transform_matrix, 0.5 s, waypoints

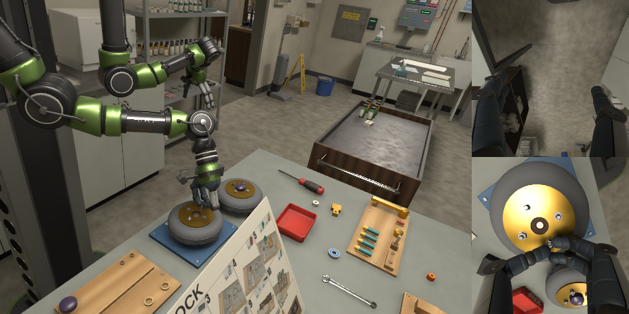R 501 103 78, -2 0 -100, -87 49 2, 0, tips 0 -8 128, 12 10 131, -12 4 128. L 167 550 193, 4 13 -99, -98 17 -1, 126, tips 0 75 145, 12 -74 147, -12 -74 147. Base. Camera 837 -486 648, -35 79 -50, 88 46 12
right matrix: -0.487 -0.873 -0.020 0.501 -0.874 0.487 0.001 0.103 0.009 0.018 -1.000 0.078; gripper: 0.000; thumb: 0.000 -0.008 0.128; index: 0.012 0.010 0.131; middle: -0.012 0.004 0.128
left matrix: -0.169 -0.985 0.036 0.167 -0.976 0.172 0.132 0.550 -0.137 -0.012 -0.991 0.193; gripper: 0.126; thumb: 0.000 0.075 0.145; index: 0.012 -0.074 0.147; middle: -0.012 -0.074 0.147
base: 0.000 0.000 0.000

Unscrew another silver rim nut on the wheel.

right matrix: 0.461 -0.887 0.003 0.495 -0.887 -0.461 -0.002 0.102 0.004 -0.002 -1.000 0.078; thumb: 0.000 -0.003 0.126; index: 0.012 0.004 0.128
left matrix: -0.169 -0.985 0.036 0.167 -0.976 0.172 0.133 0.550 -0.137 -0.012 -0.991 0.193
